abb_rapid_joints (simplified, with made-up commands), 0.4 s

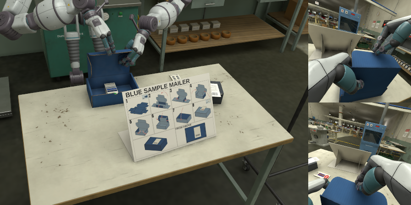R joints 58 32 -48 120 26 -80 67, 678 2 268, 13 34 -93, 99 -3 13, 0, tips 19 48 153, 30 58 153, 6 67 156. L joints 43 52 -49 118 44 -37 72, 620 73 164, 1 -72 -69, -100 0 -1, 3, tips 22 -47 152, 30 -72 154, 6 -70 153. Torso joints 532. Base. Camera 1964 -326 1019, -71 32 -62, 35 93 8
T_ROB_R: MoveAbsJ [57.6,32.0,-48.1,119.7,26.2,-80.3,67.3], v10, fine, tool0;
T_ROB_R: g_MoveTo 0.0;
T_ROB_R: Set_thumb [19.3,47.6,153.0];
T_ROB_R: Set_index [29.9,58.2,153.3];
T_ROB_R: Set_middle [5.6,67.0,156.2];
T_ROB_L: MoveAbsJ [42.5,52.3,-48.8,117.8,43.8,-36.7,71.9], v10, fine, tool0;
T_ROB_L: g_MoveTo 3.4;
T_ROB_L: Set_thumb [22.4,-47.4,151.9];
T_ROB_L: Set_index [30.1,-72.2,154.1];
T_ROB_L: Set_middle [5.6,-70.3,152.9];
Set_torso [532.0];
Set_base [0.0,0.0,0.0];

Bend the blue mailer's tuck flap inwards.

T_ROB_R: MoveAbsJ [52.2,34.6,-50.8,127.1,5.9,-72.1,70.3], v80, fine, tool0;
T_ROB_R: Set_thumb [22.3,57.8,150.8];
T_ROB_R: Set_index [29.8,55.8,152.8];
T_ROB_R: Set_middle [6.1,59.6,153.3];
T_ROB_L: MoveAbsJ [42.5,52.1,-48.9,117.6,43.7,-36.8,71.7], v10, fine, tool0;
T_ROB_L: g_MoveTo 0.0;
T_ROB_L: Set_thumb [23.4,-68.0,143.9];
T_ROB_L: Set_index [29.0,-58.2,149.1];
T_ROB_L: Set_middle [6.2,-63.6,149.6];
Set_base [-0.2,0.0,0.0];
